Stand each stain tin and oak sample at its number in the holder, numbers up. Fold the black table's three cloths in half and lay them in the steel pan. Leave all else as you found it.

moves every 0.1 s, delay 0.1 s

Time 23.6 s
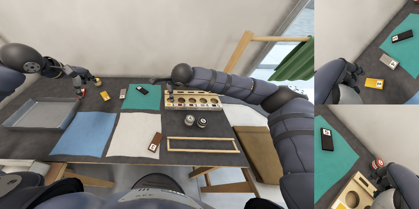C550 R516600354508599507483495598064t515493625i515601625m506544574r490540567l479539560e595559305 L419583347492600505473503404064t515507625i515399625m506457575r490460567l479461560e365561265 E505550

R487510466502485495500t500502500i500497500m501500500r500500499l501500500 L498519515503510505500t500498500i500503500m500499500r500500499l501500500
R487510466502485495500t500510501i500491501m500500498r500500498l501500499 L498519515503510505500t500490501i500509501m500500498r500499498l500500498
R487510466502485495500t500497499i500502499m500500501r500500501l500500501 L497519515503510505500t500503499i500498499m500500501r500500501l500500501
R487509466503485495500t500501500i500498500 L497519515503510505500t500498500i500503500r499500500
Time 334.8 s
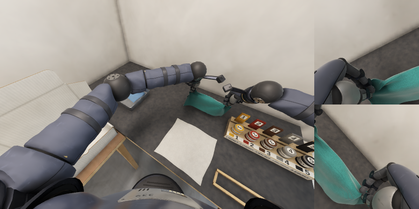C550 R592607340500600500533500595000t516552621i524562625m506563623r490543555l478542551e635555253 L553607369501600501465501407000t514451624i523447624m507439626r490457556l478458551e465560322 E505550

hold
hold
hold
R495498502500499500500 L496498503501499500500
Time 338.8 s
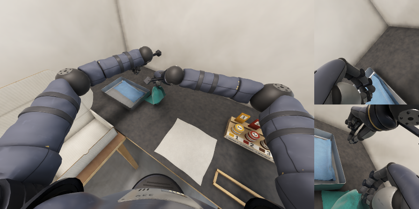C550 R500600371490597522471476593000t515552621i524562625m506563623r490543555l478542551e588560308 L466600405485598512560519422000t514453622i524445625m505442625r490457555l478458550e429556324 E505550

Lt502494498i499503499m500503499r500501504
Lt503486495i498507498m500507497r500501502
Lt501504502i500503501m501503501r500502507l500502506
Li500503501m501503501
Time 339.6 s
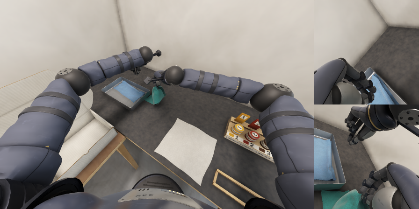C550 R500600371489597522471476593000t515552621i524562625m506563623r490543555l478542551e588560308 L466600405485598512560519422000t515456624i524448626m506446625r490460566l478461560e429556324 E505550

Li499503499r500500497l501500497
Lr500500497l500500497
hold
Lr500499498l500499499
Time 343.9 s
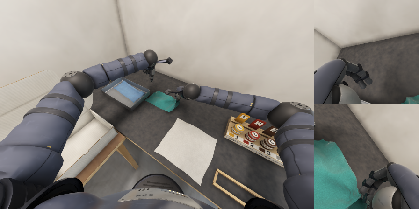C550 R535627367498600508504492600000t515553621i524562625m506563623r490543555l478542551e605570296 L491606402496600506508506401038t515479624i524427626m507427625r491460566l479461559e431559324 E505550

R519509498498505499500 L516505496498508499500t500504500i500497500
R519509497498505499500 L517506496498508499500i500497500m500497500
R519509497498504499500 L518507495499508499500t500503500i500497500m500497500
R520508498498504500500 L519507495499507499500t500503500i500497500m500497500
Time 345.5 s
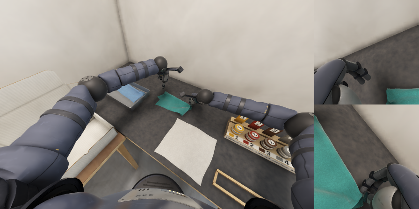C550 R558637365500600500522500597000t515556619i523559624m506563623r490543555l478542551e613571289 L513614396500600500477500403058t514489624i524417626m507417626r491460566l479461559e441564325 E505550

L502510500500506500500
L503514501500508500500
L503517501500510499500
L504520501501513499500
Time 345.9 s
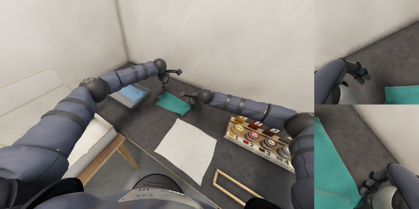C550 R558637364500600500522500597000t515556619i523558624m506563623r490543555l478542551e613571289 L514619396500600500468500405058t514489624i524417626m507417626r491460566l479461559e441567324 E505550

L505522501501514499500
L505523501501513500500
L504524501501511500500
L503524500500507499500
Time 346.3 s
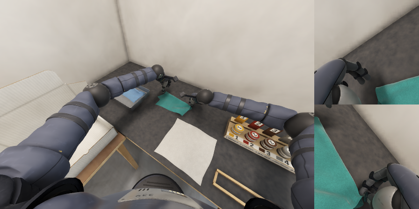C550 R558637364500600500522500597000t515556619i523558624m506563623r490543555l478542551e613571289 L516629397500600501450501414058t514489624i524417626m507417626r491460566l479461559e443573323 E505550

L502522500500503499500
L500518500500501500500
L500514500
hold
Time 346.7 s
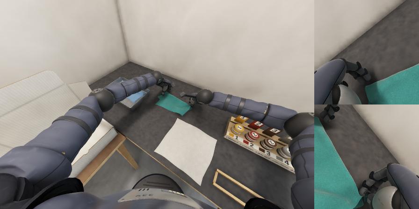C550 R558637364500600500522500597000t515556619i523558624m506563623r490543555l478542551e613571289 L516638397501600501446501416058t514489624i524417626m507417626r491460566l479461559e446577321 E505550

L500502500
hold
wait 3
L500501499
hold
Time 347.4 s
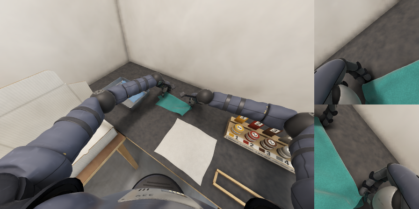C550 R558637364500600500522500597000t515556619i523558624m506563623r490543555l478542551e613571289 L516639397501600501446501416058t514489624i524417626m507417626r491460566l479461559e446578321 E505550

hold
L500500500
L500501501
L501501502
L502501503
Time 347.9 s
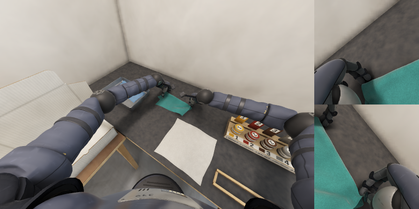C550 R558637365500600500522500597000t515556619i523558624m506563623r490543555l478542551e613571289 L516640397501600501446501416058t515490624i524417626m507417626r491460566l479461559e447578321 E505550

L503501503t501499500
L503501504
L503501504
L502501504
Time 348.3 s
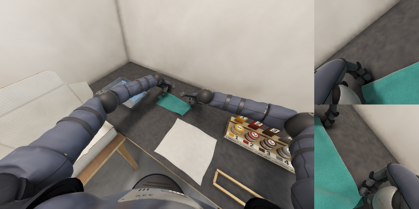C550 R558637365500600500522500597000t515556619i523558624m506563623r490543555l478542551e613571289 L518640399501600501446501416059t515491624i524417626m507417626r491460566l479461559e450577321 E505550

L503501504
L503502504t500497501
L503502504
L502502504t500495501
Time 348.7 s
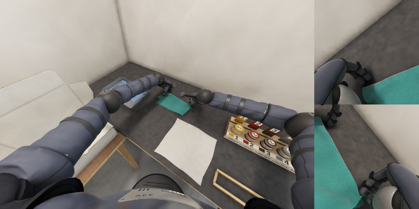C550 R558637365500600500522500597000t515556619i523558624m506563623r490543555l478542551e613571289 L519640400501600500446501416061t515493624i524417626m507417626r491460566l479461559e453577321 E505550

L501502503t501494500
Lt501493500
Lt501493500
L500502501t501493500
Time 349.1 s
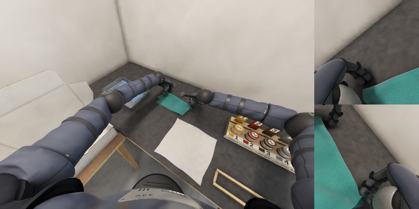C550 R558637365500600500522500597000t515557619i523558624m506563623r490543555l478542551e613571289 L519640401501600500446501416060t515492625i524417626m507417626r491460566l479461559e455577321 E505550

hold
Lt501493499
hold
Lt500494499
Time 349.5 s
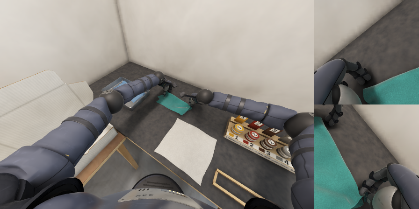C550 R558637365500600500522500597000t515557619i523558624m506563623r490543555l478542551e613571289 L519640401501600500446501416056t516488624i524417626m507417626r491460566l479461559e455577321 E505550

hold
Lt500497500
Lt500498500
L500502501
L500503501t500499500
hold
Li500502500m500502500
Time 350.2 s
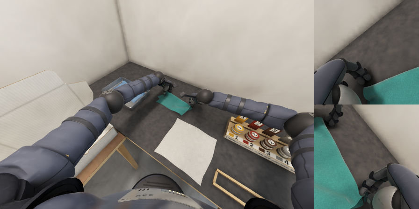C550 R558637365500600500522500597000t515557619i523558624m506563623r490543555l478542551e613571289 L519640401501600501446501416056t515488624i524417626m507417626r491460566l479461559e455577321 E505550

L501502501
L501503502t500497501i500501500m500501500
L501503502t500491500i500503500m500503499r499500498l500500499
L501502502t500498501i500501500m500501500r499500500l500500501
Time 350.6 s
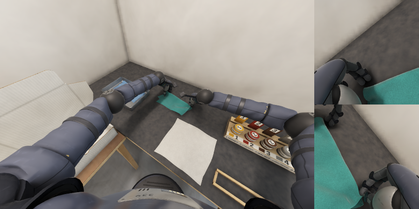C550 R558637365500600500522500597000t515557619i523558624m506563623r490543555l478542551e613571289 L520640402501600500446501416056t515489624i524419626m507419626r491460566l479461559e456577321 E505550

Lt500492500i500503500m500503500r500500499l500500499
L501503503t500497500i500503500m500503500r500500501l500500501
Lt500495500i500505500m500505500
L500503502t500500499i500506500m500505500
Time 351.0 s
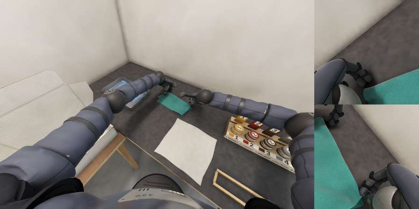C550 R558637365500600500522500597000t515557619i523558624m506563623r490543555l478542551e613571289 L520640402501600500446501416052t515488625i524422626m507422625r490460566l479461559e458577321 E505550

L501502503i500505500m500505500
L501502503t500499500i500506500m500505500
L501502503t500495500i500502500m500501500
Lt501488500i500503499m500502499r500500498l500500498
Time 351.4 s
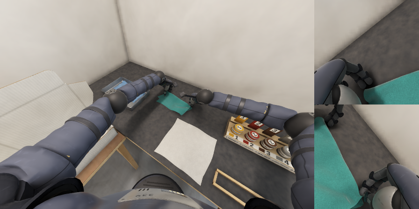C550 R558637365500600500522500597000t515557619i523558624m506563623r490543555l478542551e613571289 L520640403501600500446501416048t515491624i524429626m507428625r490460566l479461560e459576320 E505550

L501502502t500490500i500503500m500504500r500500499l501500500
Lt500486500i500505500
Lt500487500m500504500r500500501l500500501
Lt500497500i500501500m500501500
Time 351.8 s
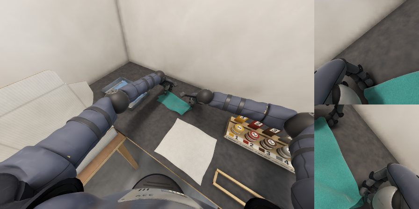C550 R558637365500600500522500597000t515557619i523558624m506563623r490543555l478542551e613571289 L521640403501600500446501416036t515483625i524433625m506432625r490460566l479461559e460576320 E505550

Lt501493499i500504499m500504499r500500499l500500499
Lt501487497i499508498m500508498r500500497l500500497
Lt502480495i499511497m499510497l501500497
Lm499508498r500500497
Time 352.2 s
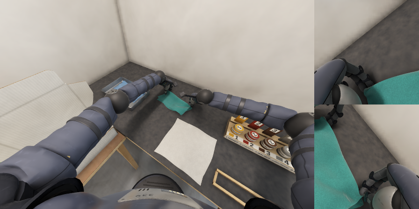C550 R558637365500600500522500597000t515557619i523558624m506563623r490543555l478542551e613571289 L521640403501600501446501416020t515474623i523439624m506438624r490460564l479461558e460576320 E505550

Lt501489497i499506499m500506499r500500497l501499498
Lt500494499i499504500m500504499l501499498
L500501500i499504499m500503499r500500497l500500498
Lt500495499i500505499m500503499r500500497l500500498
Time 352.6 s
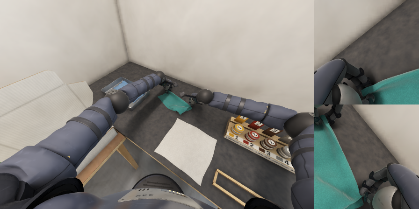C550 R558637365500600500522500597000t515557619i523558624m506563623r490543555l478542551e613571289 L521640403501600501446501416001t516461621i522445624m506445622r490460561l479460555e460576320 E505550

L499502500t500499501i500504500m500502501l500500498
Lt500502501i500502500m500500501r500499497l500499498
L499503500t499503502m500500502l500499498
L499503500t499504502i500502500r500498499l500499499
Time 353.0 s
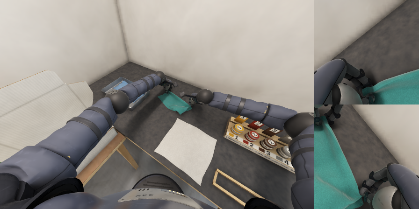C550 R558637365500600500522500597000t515557619i523558624m506563623r490543555l478542551e613571289 L521640403501600501446501416001t516462621i523446624m506446623r490460558l479460552e460576320 E505550

Lt499505502r500499501l500500501
L499503500i500501501r500499502l500501502
Li500502500r500500503l501501503
Lt499506502i500501500r500501503l501501503
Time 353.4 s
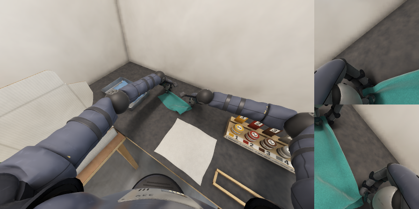C550 R558637365500600500522500597000t515557619i523558624m506563623r490543555l478542551e613571289 L521640403501600501446502416001t516462622i523446625m506446624r490458559l478460554e460576320 E505550

Lr500501503l501500503
Lm500500501r500501503l500500502
L499502500i500499500m500499501l500500502
L499500500t499506502i500496501m500496501r500500502
L499499498t499507502i500492500m500492500r500500502l500500502
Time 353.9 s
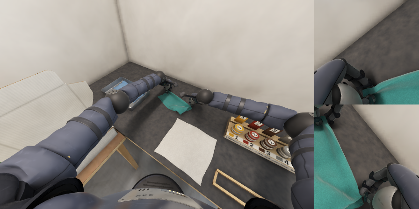C550 R558637365500600500522500597000t515557619i523558624m506563623r490543555l478542551e613571289 L521640404501600501446501416003t516463623i524446625m506446625r491460563l479460557e461576320 E505550

L501499497i500492500m500492500
L503499495t500505501r500500502
L504499495l500501501
L503500497t500503500
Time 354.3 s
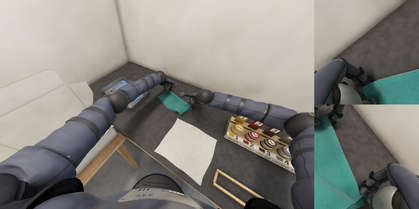C550 R558637364500600500522500597000t515557619i523558624m506563623r490543555l478542551e613571289 L522640402501600501446501416017t515469624i524438625m506437625r491460565l479460559e458576320 E505550

L502501498
L501502499t500501500
hold
hold
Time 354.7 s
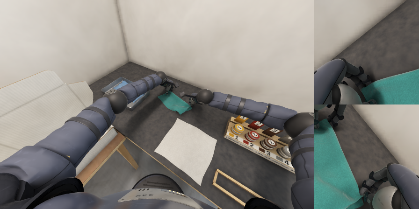C550 R558637365500600500522500597000t515557619i523558624m506563623r490543555l478542551e613571289 L522640401501600501446501416019t514471624i524437625m506437625r491460566l478461559e459577320 E505550

L500501500
Lt501496500i500505500m500505500
Lt501495500
Li500505500m500505500
Lt501495500i500506500m500505500
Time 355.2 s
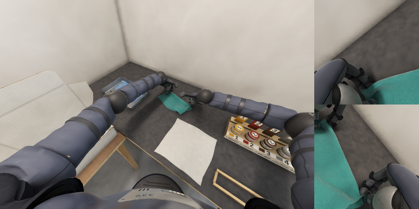C550 R558637365500600500522500597000t515557619i523558624m506563623r490543555l478542551e613571289 L522640401501600501446501416012t515468625i524442626m506442625r491460566l478461559e459577320 E505550

Lt500495500i500505500m500505500
Lt500494500i500506500m500505500
Lt501493499i500506499m500505499
Lt501497499i500506499m500505500
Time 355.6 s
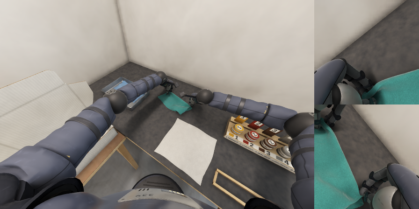C550 R558637365500600500522500597000t515557619i523558624m506563623r490543555l478542551e613571289 L522640401501600501446501416003t514465625i524448626m506447626r491460566l478461559e459577320 E505550

Li500505499m500505500
Lm500505500
Lt501490498i498503499m500503498
Lt502482495i497506498m499505496r500500497l501499498
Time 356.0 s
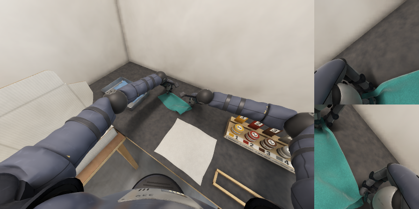C550 R558637365500600500522500597000t515557619i523558624m506563623r490543555l478542551e613571289 L522640401501600501446501416000t514466625i524451625m506451626r491460566l478461559e459577320 E505550

Lt503476492i497509496m499508494
Ll501500497
Lr499500497l500500498
Ll500500498
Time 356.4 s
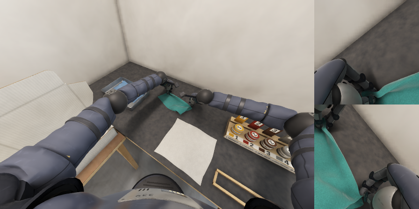C550 R558637365500600500522500597000t515557619i523558624m506563623r490543555l478542551e613571289 L522640401501600501446501416000t514462625i525452625m506450625r490460563l479461557e459577320 E505550

Lr500500497l500500498
Lr500500497l501499498
Ll500499498
Lr500499497l500499498
Ll500500498
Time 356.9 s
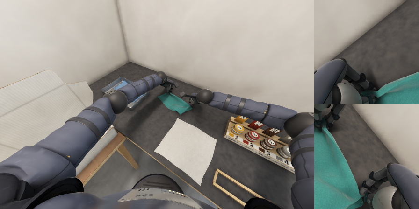C550 R558637365500600500522500597000t515557619i523558624m506563623r490543555l478542551e613571289 L522640401501600501446501416000t515462625i525452625m506450625r490460558l479459553e459577320 E505550

R500499500 L499500500l500499498
R499497500500501500500 L498498499r500499499
R499494500500502500500 L498494499l500499499
R497492499500503500500 L497490498r499499499
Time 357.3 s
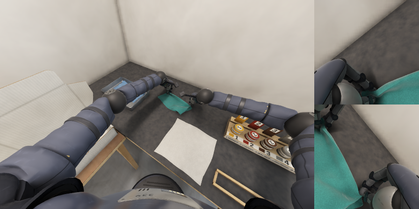C550 R557635364500600500524500597000t514557619i523558624m506563623r490543555l478542551e613571289 L522639401501600501446501416000t515462624i525452625m506450625r490458557l478458551e457576320 E505550

R497490498500503500500 L497488497r499499499
R497490499500503500500t503507497 L497488496
R498491499500503499500t501488506i500502502m500501503r500497511l501497509 L497490496
Rt501490506i500500502m500499503 L498495498r500499500
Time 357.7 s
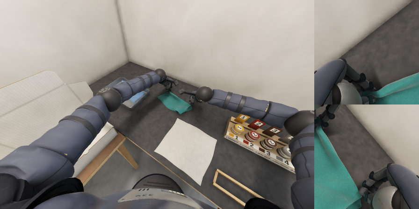C550 R556631364500600500528500596000t514556620i524559624m506564624r490542557l478541552e612570290 L521634399501600501446501416000t515462624i525452625m506450625r490458556l478458551e451575322 E505550

R500499500i500498501m500498502
Rt501494502i500495500m500495500
Rt500496500i500494500m500494500 L500500500
Ri500494500m500494500
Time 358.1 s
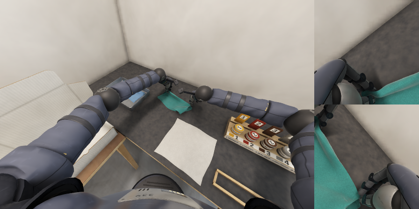C550 R556631364501600500529500596000t515545625i524556626m506559626r490540566l479539560e612569290 L520634399501600501446501416000t515462624i525452625m506450625r490457556l478458551e451575322 E505550

Ri500495500m500494500
Rm500494499
Rt501501499i500497499m500499499
Rt501511496i498494497m500496497r500500498l500500499
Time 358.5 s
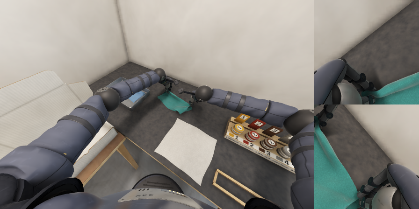C550 R556631364501600500529500596000t515542625i524551626m506553625r490540566l479539560e612569290 L520634399501600501446501416000t515462624i525452625m506450625r490457556l478458551e451575322 E505550

Rt502519493i497491496m500493496r500500497l500500497
Rm500493497l501500497
R499498500t502507498i499496499m500498500r500500497l501501497 L500498498500499500500
R498496499t501502499i500497499m500499500r500500497l501501497 L500497497500496500500
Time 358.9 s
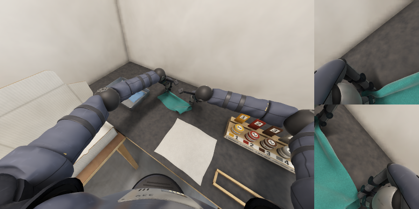C550 R556631364501600500529500596000t514546624i523551626m506553625r490540563l479539557e612569290 L520633399501600501446501416000t515462624i525452625m506450625r490457556l478458551e451575322 E505550

R496494499i500497499m499500500r500500497 L499495496500495500500
R496494500r500501498l500500498 L499495495500495500500
R496495500i500498499l500500499 L499495496500495501500
R496495500m500499499 L499495496500495501500
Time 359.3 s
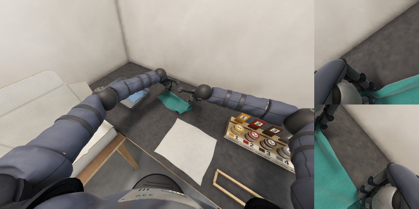C550 R555629364501600500529500596000t514544624i524551626m505554625r490541560l479540554e612569291 L520632397501600501453501412000t514462624i525452625m506450625r490457556l478458551e448574322 E505550

R494493498l500500501 L497494494499495500500
R491490495 L492493493499496500500
R488488494m501499500 L488492492500497500500
R487488493 L487492492500497500500
